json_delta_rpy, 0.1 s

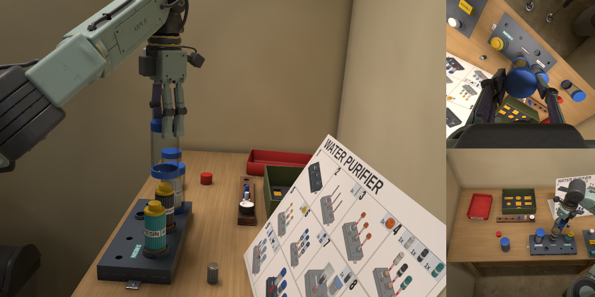R 584 -56 262, 0 0 -100, -40 92 0, 56. Base. Camera 530 -863 459, 20 94 -29, 98 -20 4

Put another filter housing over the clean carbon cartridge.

{"arm": {"position": {"x": 1.0, "y": -0.4, "z": -2.0}, "rotation": {"roll": 0.2, "pitch": -0.3, "yaw": 0.3}, "grip": 0.39}}
